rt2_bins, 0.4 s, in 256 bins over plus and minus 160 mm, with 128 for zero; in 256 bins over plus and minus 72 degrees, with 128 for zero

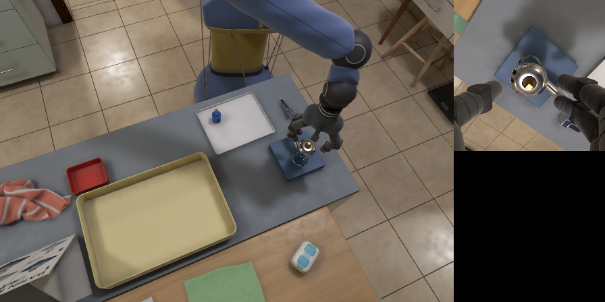R 790 152 974, 0 0 -100, -54 -84 -1, 68, tips 0 -46 177, 15 45 178, -15 44 178. Camera 1245 -154 1872, -42 4 -90, 2 100 4

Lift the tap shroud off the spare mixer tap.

0 128 128 104 128 127 108 157 128 132 128 128 124 128 128 124 128
